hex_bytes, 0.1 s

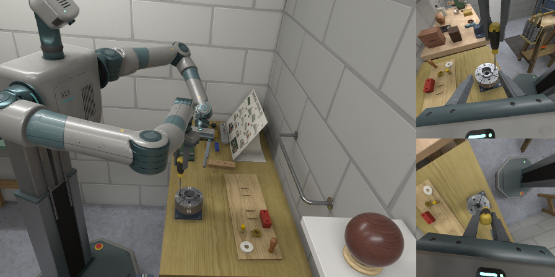R -44 783 1001, 0 100 1, -84 0 54, 31. L 13 846 1094, -11 61 -78, -99 0 14, 75. Camera 1043, 5 54 84, 100 -8 0

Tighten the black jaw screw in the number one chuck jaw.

80280181F800800800D598008008008008008006A8
